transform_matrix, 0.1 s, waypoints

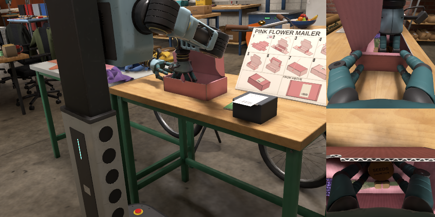R 432 42 838, -2 0 -100, -3 100 0, 59, tips 19 -37 131, 19 37 131, -19 37 131, -19 -37 131. L 454 145 886, 5 -94 -33, -100 -5 0, 81, tips 20 49 131, 19 -48 131, -19 -48 132, -19 48 132. Base. Camera -612 -980 1282, 62 70 -35, 73 -68 -7
right matrix: -1.000 -0.026 -0.016 0.432 -0.026 1.000 0.000 0.042 0.016 0.001 -1.000 0.838; gripper: 0.059; thumb: 0.019 -0.037 0.131; index: 0.019 0.037 0.131; middle: -0.019 0.037 0.131; ring: -0.019 -0.037 0.131
left matrix: 0.019 -0.999 0.051 0.454 -0.333 -0.055 -0.942 0.145 0.943 0.001 -0.333 0.886; gripper: 0.081; thumb: 0.020 0.049 0.131; index: 0.019 -0.048 0.131; middle: -0.019 -0.048 0.132; ring: -0.019 0.048 0.132
base: 0.000 0.000 0.000

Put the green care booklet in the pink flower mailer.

right matrix: -1.000 -0.026 -0.017 0.431 -0.026 1.000 0.000 0.042 0.017 0.001 -1.000 0.879; gripper: 0.084; thumb: 0.019 -0.055 0.131; index: 0.019 0.055 0.131; middle: -0.019 0.055 0.131; ring: -0.019 -0.055 0.131
left matrix: 0.021 -0.999 0.050 0.454 -0.336 -0.054 -0.940 0.145 0.941 0.003 -0.337 0.882; gripper: 0.083; thumb: 0.019 0.049 0.131; index: 0.019 -0.049 0.131
base: 0.000 -0.001 0.000
